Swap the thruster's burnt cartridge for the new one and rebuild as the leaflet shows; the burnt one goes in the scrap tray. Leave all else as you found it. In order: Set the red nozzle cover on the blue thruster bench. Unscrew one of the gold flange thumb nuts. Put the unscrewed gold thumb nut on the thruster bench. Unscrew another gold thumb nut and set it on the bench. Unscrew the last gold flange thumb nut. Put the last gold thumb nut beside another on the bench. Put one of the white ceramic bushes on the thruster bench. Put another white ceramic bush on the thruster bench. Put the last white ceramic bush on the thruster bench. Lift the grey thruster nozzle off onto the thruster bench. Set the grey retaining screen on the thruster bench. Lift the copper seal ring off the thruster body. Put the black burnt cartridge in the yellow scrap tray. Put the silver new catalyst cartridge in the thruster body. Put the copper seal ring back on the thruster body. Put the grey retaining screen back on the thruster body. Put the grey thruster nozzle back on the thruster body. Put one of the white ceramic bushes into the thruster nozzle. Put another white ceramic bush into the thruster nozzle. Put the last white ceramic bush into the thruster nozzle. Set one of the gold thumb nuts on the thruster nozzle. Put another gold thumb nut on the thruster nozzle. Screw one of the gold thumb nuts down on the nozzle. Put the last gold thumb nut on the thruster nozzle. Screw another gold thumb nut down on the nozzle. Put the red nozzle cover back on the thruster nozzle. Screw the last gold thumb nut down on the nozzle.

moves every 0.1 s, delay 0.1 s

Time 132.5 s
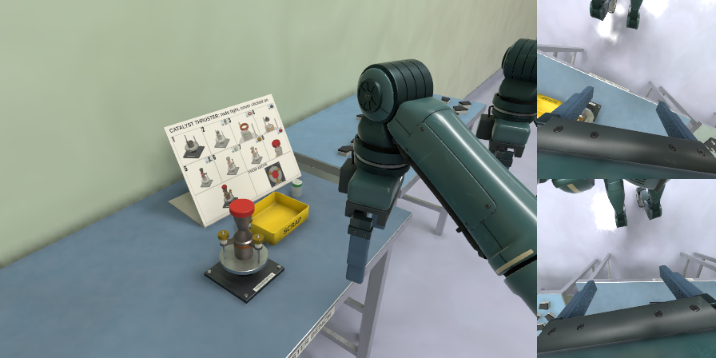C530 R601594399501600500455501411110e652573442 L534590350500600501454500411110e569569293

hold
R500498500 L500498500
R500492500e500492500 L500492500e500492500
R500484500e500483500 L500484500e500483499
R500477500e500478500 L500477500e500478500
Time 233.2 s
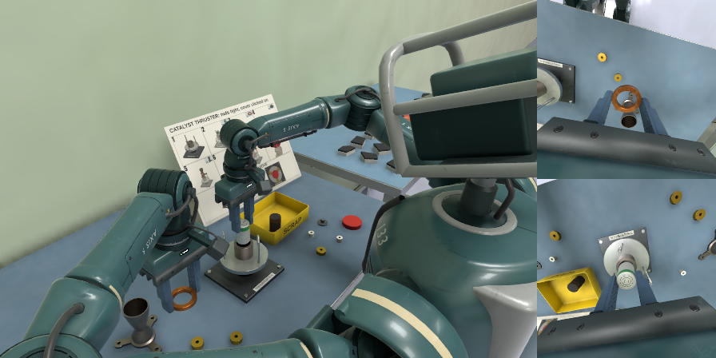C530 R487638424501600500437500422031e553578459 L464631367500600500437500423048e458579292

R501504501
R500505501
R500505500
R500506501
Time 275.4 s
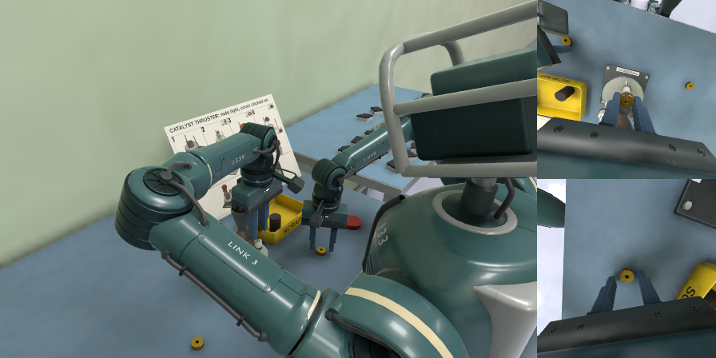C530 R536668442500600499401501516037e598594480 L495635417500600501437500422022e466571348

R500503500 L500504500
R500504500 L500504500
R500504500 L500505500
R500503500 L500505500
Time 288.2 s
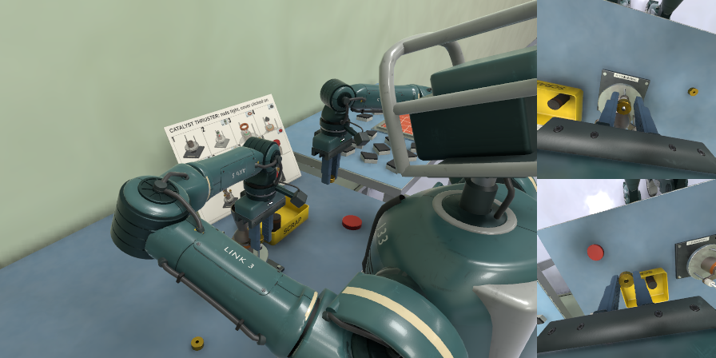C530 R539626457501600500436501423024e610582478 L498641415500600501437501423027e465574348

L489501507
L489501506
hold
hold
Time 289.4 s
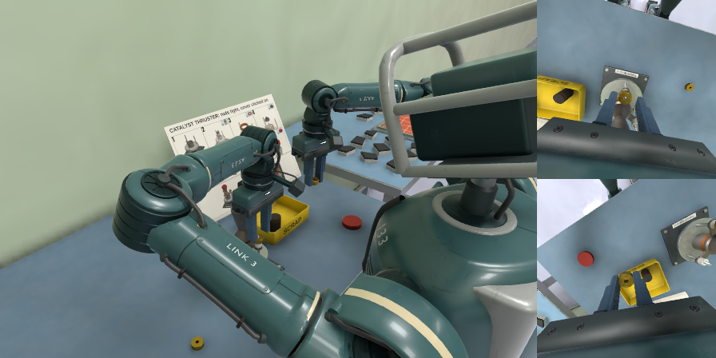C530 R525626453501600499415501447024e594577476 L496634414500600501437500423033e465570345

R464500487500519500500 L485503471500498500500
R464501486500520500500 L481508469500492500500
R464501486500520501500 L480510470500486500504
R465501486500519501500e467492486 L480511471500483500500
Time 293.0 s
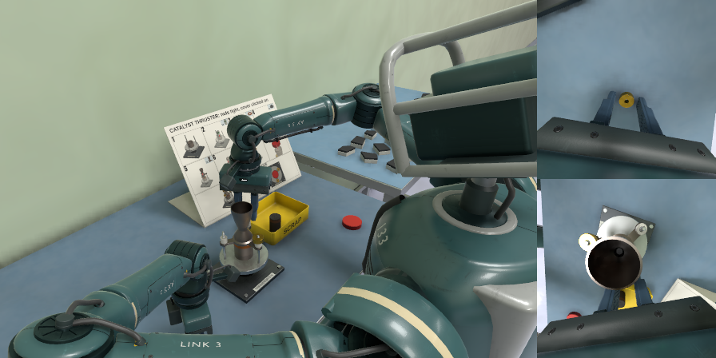C530 R488640435500600499401501516024e558578463 L466670374500600500536501407037e453587305

hold
hold
R500501499500500500514 L500501500500500500479
R499501499500500500504
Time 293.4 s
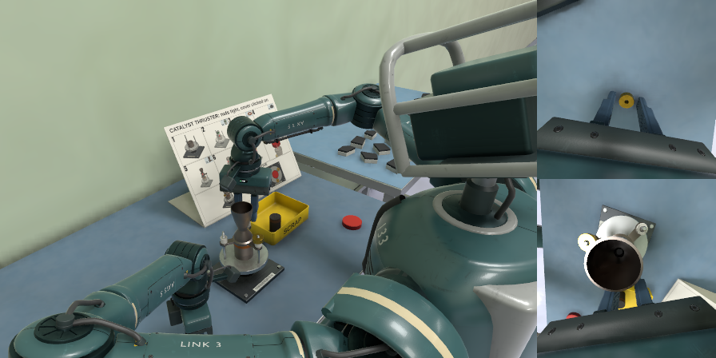C530 R488640435500600499401501516024e558578463 L466671374500600500536501407037e453587305

R500500500
hold
hold
hold
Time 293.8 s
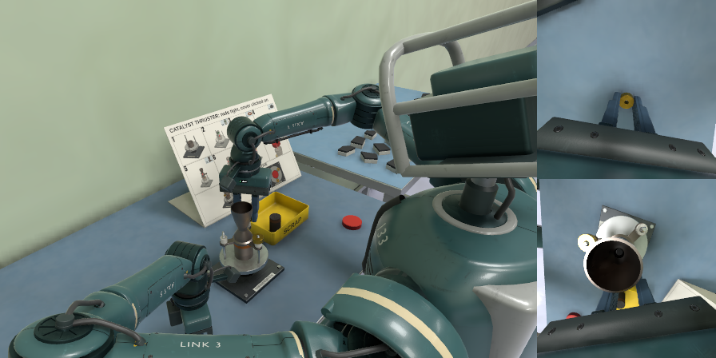C530 R488640435500600499401501516028e558578463 L466671374500600500536501407022e453587305

R497500497 L500494499
R493501492 L500485499500500500490
R496501489 L500474499
R503500492 L499465499
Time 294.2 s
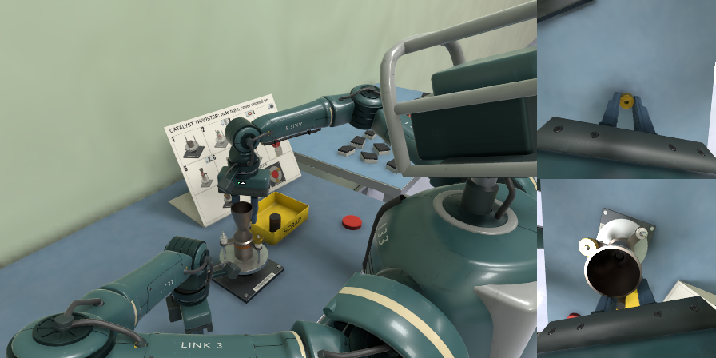C530 R488640433501600499401501516028e557578462 L466667373499600501535501406022e453586304

R509500503 L498460497
R510500519 L499458496e506483488
R504500524 L499457494e507483488
R496501516 L499459492e507486487
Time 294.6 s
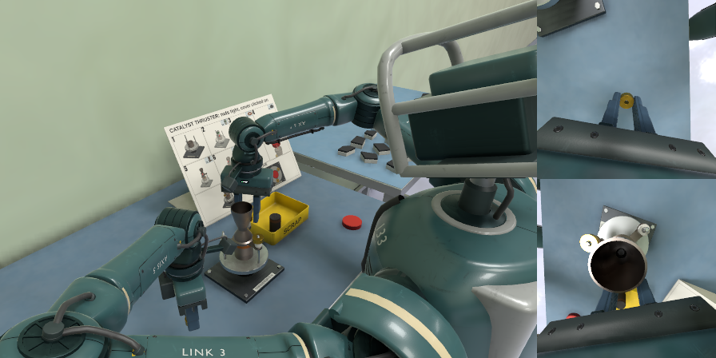C530 R489640436500600499401500516028e559578464 L465650372500600501536501407022e456580299

R491501500 L497464489e507490485
R490500481 L495473488
R495500475 L496483490
R502500483
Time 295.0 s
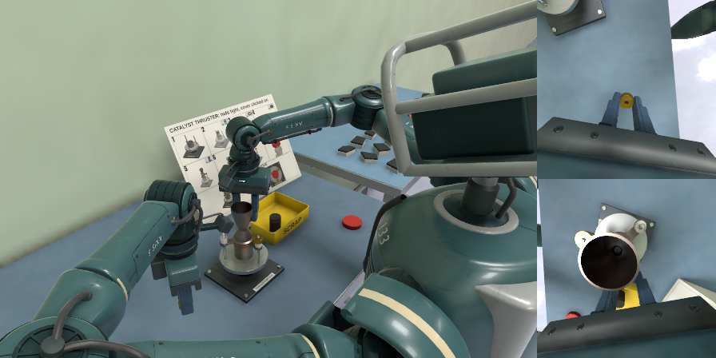C530 R488641433501600499401501516028e557579462 L464635367499600501536501407022e459576292

R509500501 L499499499
R510500519e514498509
R504500524
R497500516
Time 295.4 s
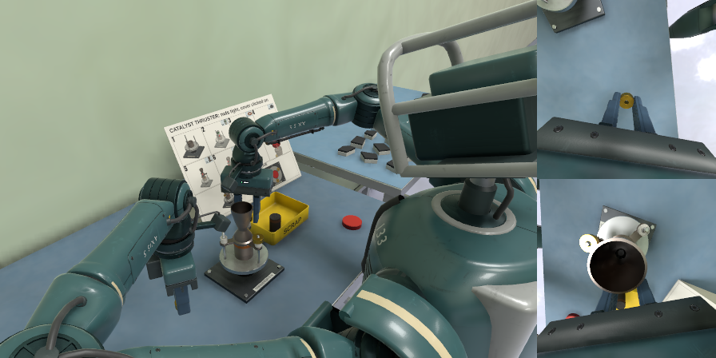C530 R489641437500600499401500516028e560578464 L464635367500600500536501407022e459576292

R490500499
R489500481
R495500475
R502500482
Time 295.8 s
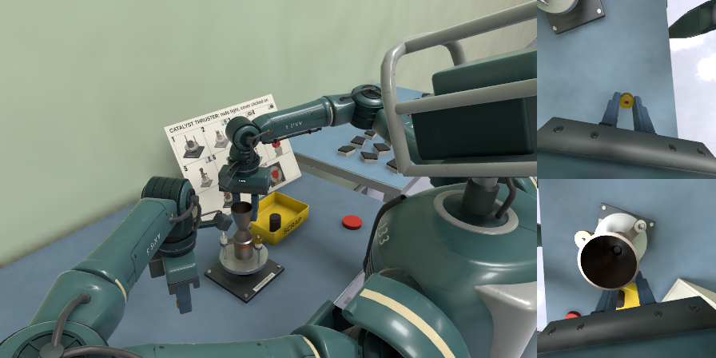C530 R488641433501600499401501516028e557578462 L464635367499600500535501407022e459576292

R508500501
R510500519
R504500524
R496501516
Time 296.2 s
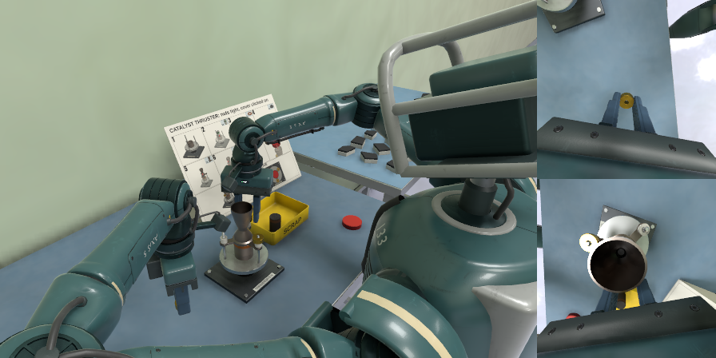C530 R489641437500600499401500516028e560578464 L464635367500600500536501407022e459576292

R491501499
R490500481
R495500476
R502499483
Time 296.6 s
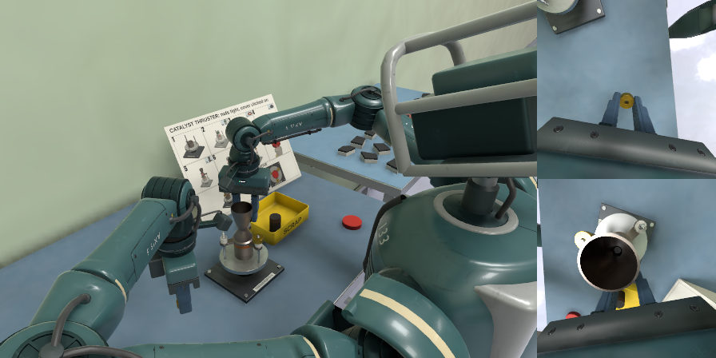C530 R488641433501600499401502516028e557579462 L464635367499600500536501407022e459576292

R508499500
R510500519e514497509
R504500524
R496501516
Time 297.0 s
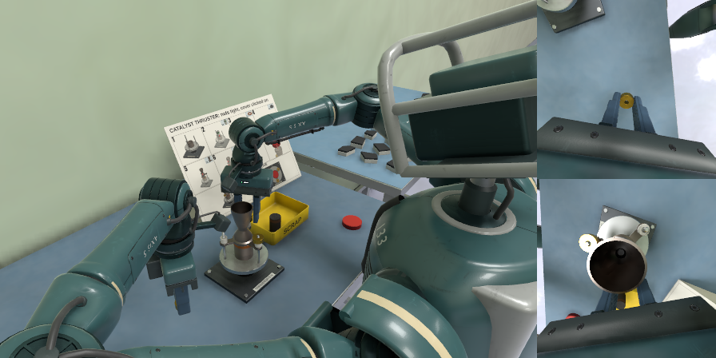C530 R489641437500600499401500516028e560578464 L464635367500600501536501407022e459576292

R490500499
R490500481
R495500474
R502500482
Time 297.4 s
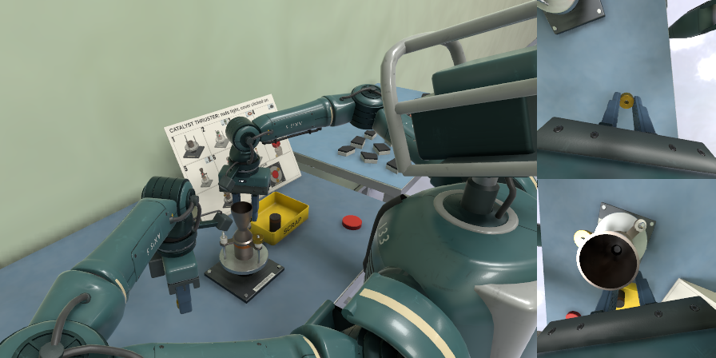C530 R488641433501600499401501516028e557578461 L464635367499600500536501407022e459576292

R508500500
R510500519
R504500524
R496500516
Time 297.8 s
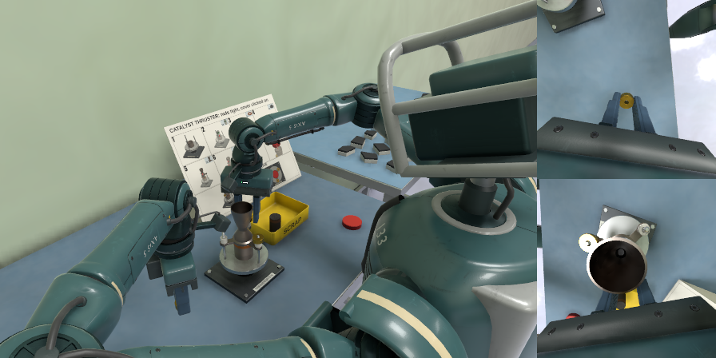C530 R489641437500600499401500516028e560578464 L464635367500600500536501407022e459576292

R490500499
R490500481
R495501474
R502500482
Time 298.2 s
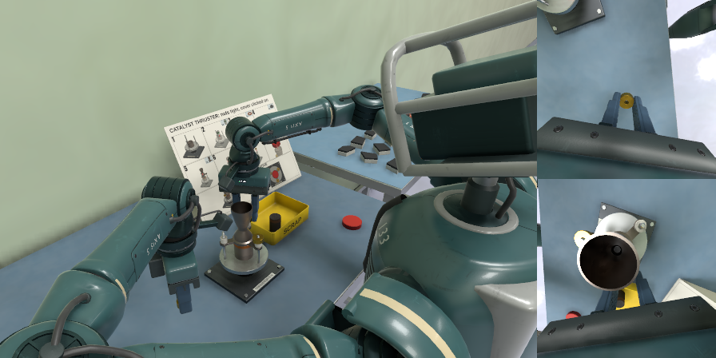C530 R488641435502600499401502516029e557579462 L464635367499600500535501407022e459576292

R508500500
R510500519
R504500524
R496501516
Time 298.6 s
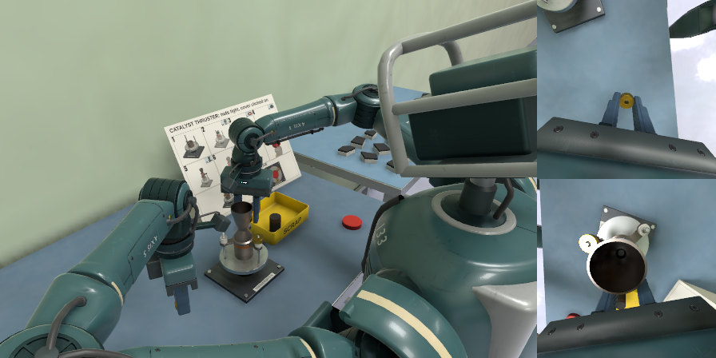C530 R489641437500600499401500516028e560579464 L464635367500600501536501407022e459576292

R490500500
R490500481e487496489
R495500475
R502500482
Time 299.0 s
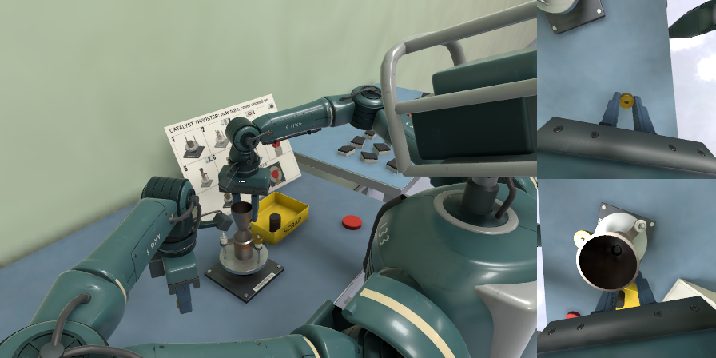C530 R488641433501600499401501516028e557578461 L464635367499600500535501407022e459576292

R508500500
R510500519
R504500524
R497500516
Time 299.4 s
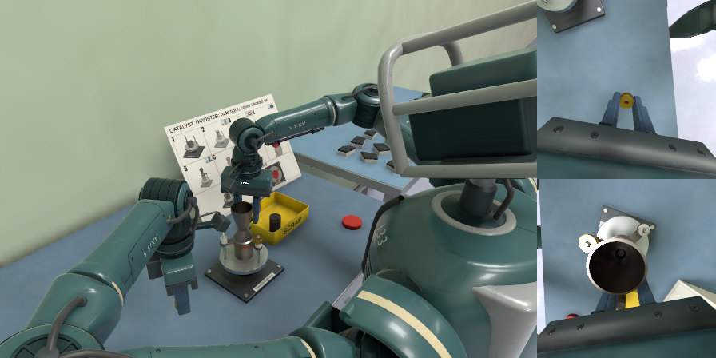C530 R489641437500600499401500516028e560578464 L464635367500600501536501407022e459576292

R490500499
R490500481
R495500475
R502500483
